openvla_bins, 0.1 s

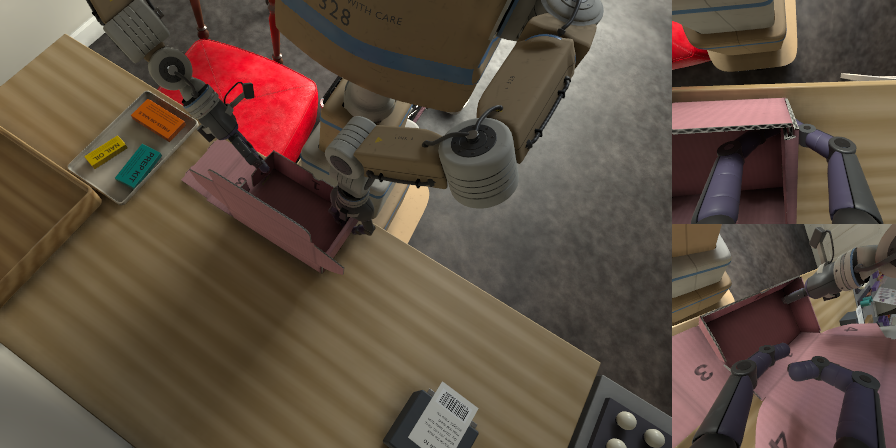R -141 -111 901, 57 63 53, 32 43 -85, 0, tips 0 -1 146, 0 12 109. L 31 7 1008, 0 42 91, 85 48 -22, 5, tips 0 12 144, 0 -10 144. Base. Camera 945, 6 -39 -92

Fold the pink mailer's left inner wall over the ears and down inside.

142 140 126 120 116 119 0 128 128 128 128 128 128 128 128 128 128 128 128 0 128 128 128 128 127 128 128 128 128
